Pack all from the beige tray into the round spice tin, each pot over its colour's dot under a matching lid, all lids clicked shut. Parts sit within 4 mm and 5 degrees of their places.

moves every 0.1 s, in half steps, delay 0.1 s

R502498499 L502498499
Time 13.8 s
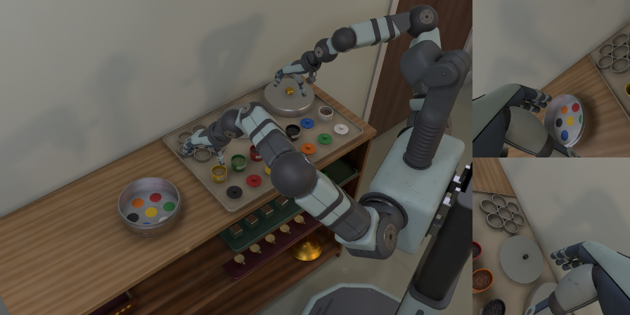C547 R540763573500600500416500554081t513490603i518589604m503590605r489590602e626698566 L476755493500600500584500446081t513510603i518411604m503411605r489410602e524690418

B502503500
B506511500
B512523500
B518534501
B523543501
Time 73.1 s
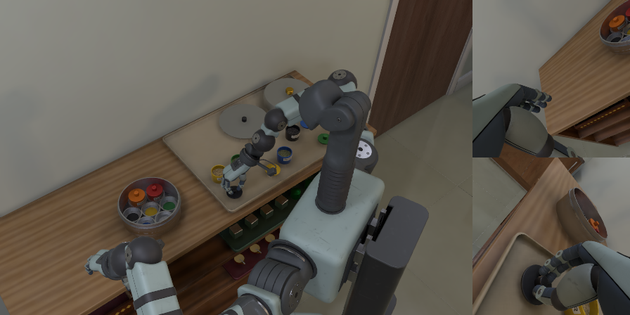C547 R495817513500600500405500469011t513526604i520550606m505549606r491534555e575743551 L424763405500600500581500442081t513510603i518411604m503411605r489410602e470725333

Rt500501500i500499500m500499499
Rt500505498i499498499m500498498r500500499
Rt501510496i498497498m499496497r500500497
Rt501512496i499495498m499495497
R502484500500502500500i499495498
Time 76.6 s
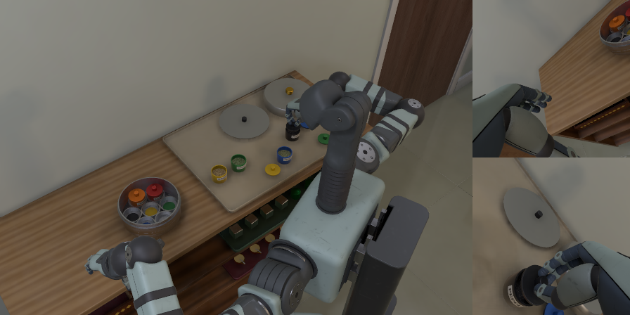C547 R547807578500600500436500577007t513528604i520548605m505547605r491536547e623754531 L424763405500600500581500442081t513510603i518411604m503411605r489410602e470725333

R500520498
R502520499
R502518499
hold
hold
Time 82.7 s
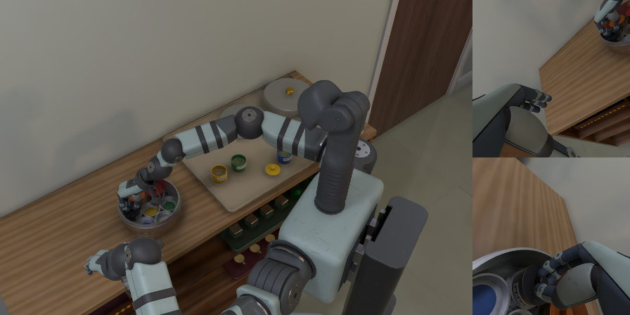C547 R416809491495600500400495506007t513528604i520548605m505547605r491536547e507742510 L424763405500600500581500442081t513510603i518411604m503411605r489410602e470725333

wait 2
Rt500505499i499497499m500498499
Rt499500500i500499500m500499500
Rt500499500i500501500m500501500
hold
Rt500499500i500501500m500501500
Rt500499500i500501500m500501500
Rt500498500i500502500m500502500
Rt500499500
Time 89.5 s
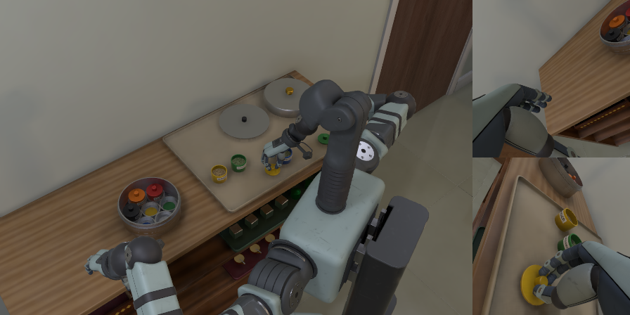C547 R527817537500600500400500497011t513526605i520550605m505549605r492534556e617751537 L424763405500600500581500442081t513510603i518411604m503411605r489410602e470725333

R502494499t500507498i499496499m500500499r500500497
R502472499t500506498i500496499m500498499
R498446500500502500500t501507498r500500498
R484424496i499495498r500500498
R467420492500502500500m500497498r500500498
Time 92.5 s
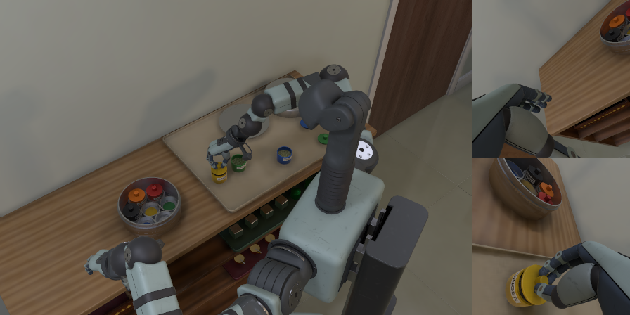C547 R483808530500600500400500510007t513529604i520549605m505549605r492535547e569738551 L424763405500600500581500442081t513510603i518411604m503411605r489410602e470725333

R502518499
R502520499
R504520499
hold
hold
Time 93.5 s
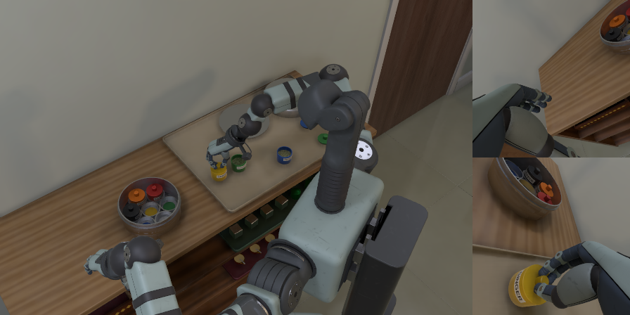C547 R482805530500600500400500510007t513529604i520548605m505549604r492535547e569737551 L424763405500600500581500442081t513510603i518411604m503411605r489410602e470725333

R483416484500498500500
R456438469500494500500
R431468454500494500500
R416490447500494500500
R415496444500494500500
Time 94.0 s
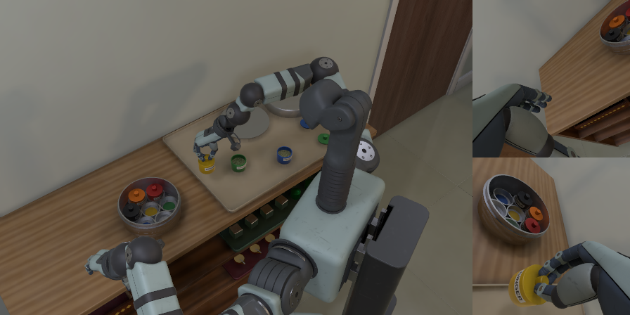C547 R471790523500600500400500506007t513529604i520548605m505549604r492535547e559729548 L424763405500600500581500442081t513510603i518411604m503411605r489410602e470725333

R419498443500496500500e406496463
R419498443500496500500e408502457
R417498443
R417498445
R418498447
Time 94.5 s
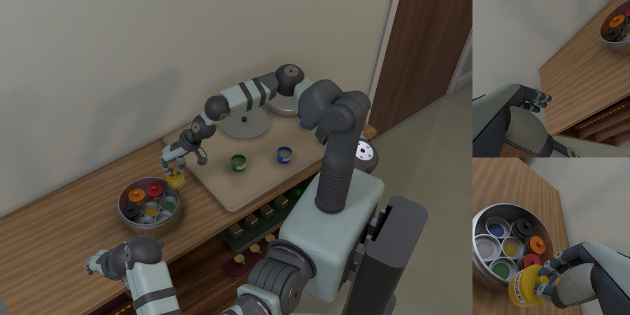C547 R448790508501600500400501503007t513529604i520548605m505549604r492535547e534727537 L424763405500600500581500442081t513510603i518411604m503411605r489410602e470726333

R422498448500498502500
R437498456
R454498468
R477498484
hold
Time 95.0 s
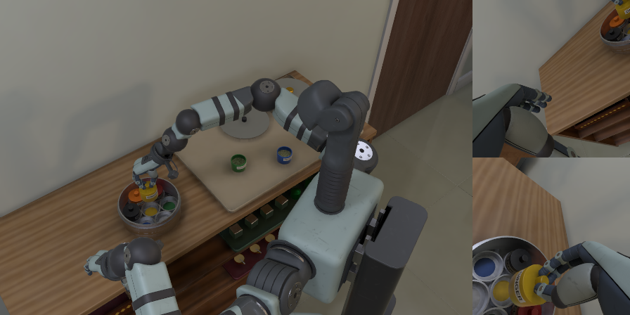C547 R430790496501600500400501502007t513529604i520548605m505549604r492535547e517727522 L424763405500600500581500442081t513510603i518411604m503411605r489410602e470725333

R504498501
hold
hold
hold
R502526499e494522501
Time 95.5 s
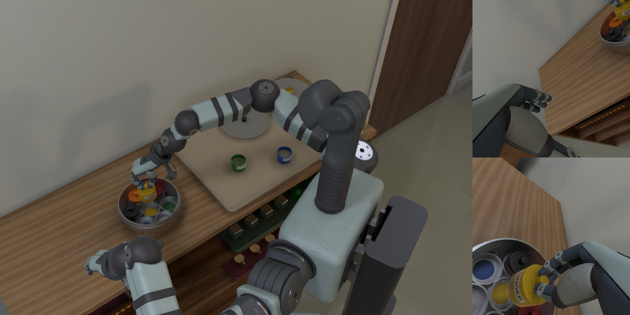C547 R430790496500600500400500502007t513529604i520548605m505549604r492535547e516727521 L424763405500600500581500442081t513510603i518411604m503411605r489410602e470725333

R505554497i499494498m500497500r500501500e491542504
R504564499e489542502
R502558500
R504544501
R504530499
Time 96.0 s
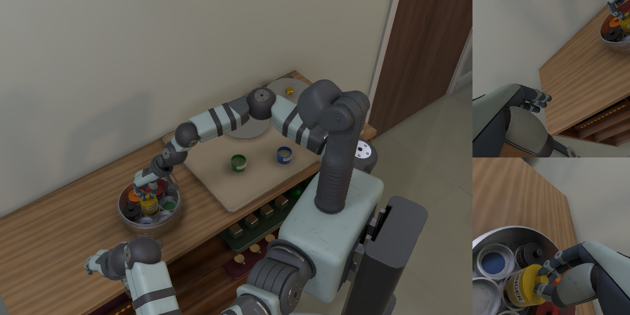C547 R430804496501600500400501502007t513529604i520549605m505549605r492536547e515735522 L424763405500600500581500442081t513510603i518411604m503411605r489410602e470725333

R504522501
R504524499
R502514500
R502504500
hold
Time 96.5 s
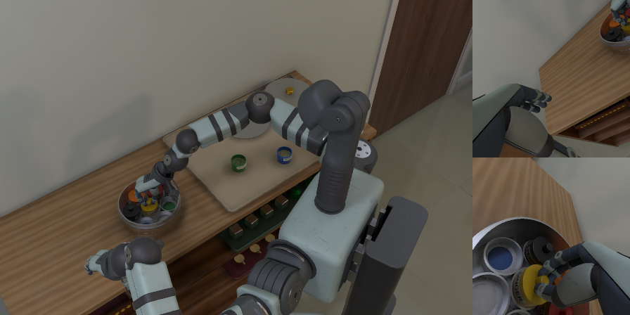C547 R430809496500600500400500502007t513529604i520548605m505549605r492536547e514738522 L424763405500600500581500442081t513510603i518411604m503411605r489410602e470725333

hold
Rt501508498i499495499
Rt500503499i500498499m500499499
Rt500499500i500501500m500501500
hold
Ri500502500m500502501
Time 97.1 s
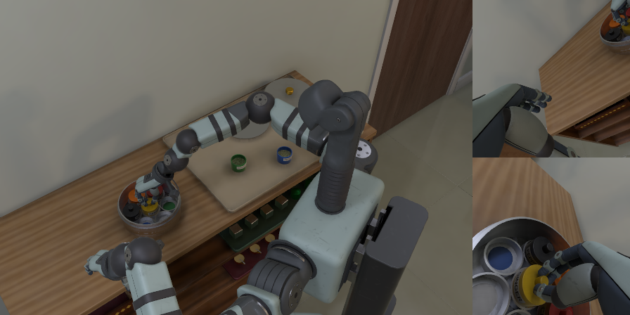C547 R430809496500600500400500502009t513527604i521548605m505549605r492536547e514738522 L424763405500600500581500442081t513510603i518411604m503411605r489410602e470725333

Rt500500499m500502500
Rt500498500i500504500m500504500
Rt500496500i500504500m500504500
Rt500496500
Rt500498500i500503500m500503500r500499501
Rt500501500r500499504
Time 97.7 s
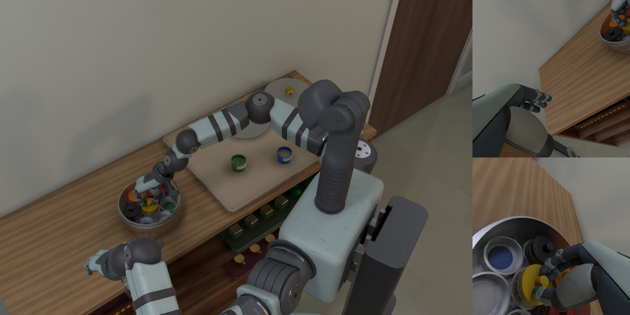C547 R430810496500600500400500502018t513524604i521553605m505554605r492536547e514738522 L424763405500600500581500442081t513510603i518411604m503411605r489410602e470725333

Rt500501500i499501500m500501500r500498505
R504494501r500498506
R504484501r500499504
R504472501t500498500i500502500m500502500r500500503
R510456502500502500500t500496500i500503500m500503500r500500502
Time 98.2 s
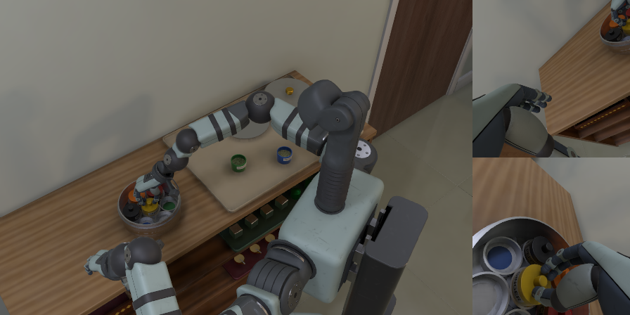C547 R430808496500600500400500502019t513524604i520555605m505555605r492534554e515738522 L424763405500600500581500442081t513510603i518411604m503411605r489410602e470725333

R524446510500504500500i500503500
R553456527500506500500e540478541
R582474545500506500500
R598488555500506500500
R602496554500508500500
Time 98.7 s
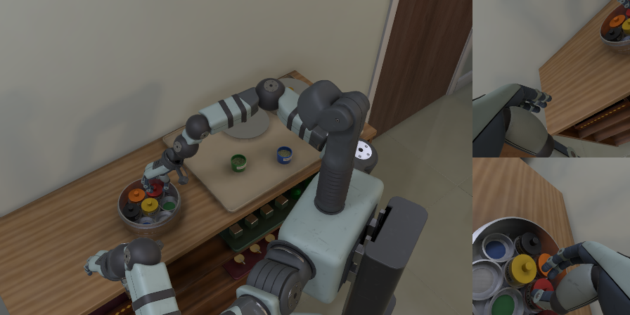C547 R440798501500600500400500505026t513520604i520558605m505558605r492534555e523731530 L424763405500600500581500442081t513510603i518411604m503411605r489410602e470725333

R601498551500508500500
R599498551500508500500e589504550
R599498551500508498500e589506542
R598500553500510498500e596510538
R600500553500510500500
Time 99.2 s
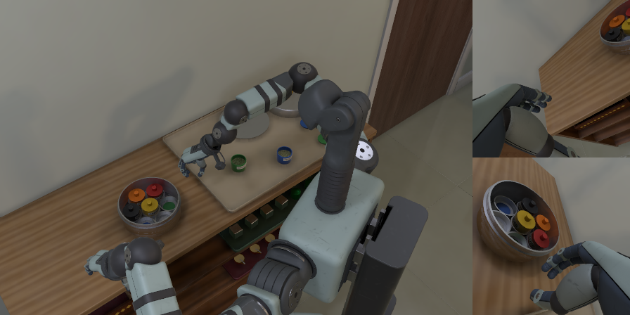C547 R466798515500600500401500513026t513520604i520558605m505558605r492534555e547730545 L424763405500600500581500442081t513510603i518411604m503411605r489410602e470726333

R598498553500510500500
R599498551500508498500
R599500551500508498500
R599500551500510500500
R598500553500512500500
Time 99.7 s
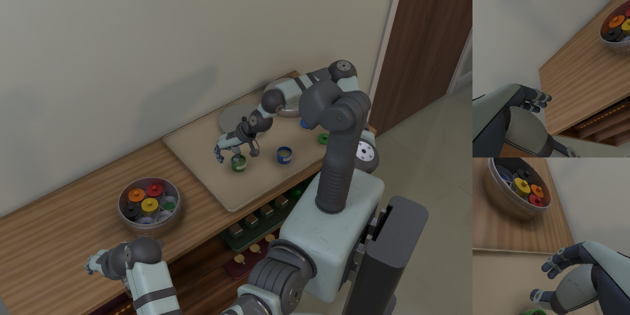C547 R492798529500600500402500521026t513520604i520558605m505558605r492534555e577734550 L424763405500600500581500442081t513510603i518411604m503411605r489410602e470726333

R599500551500514500500
R599498551500516498500
R597498550500520498500
R597498550500522500500
R598500553500524500500
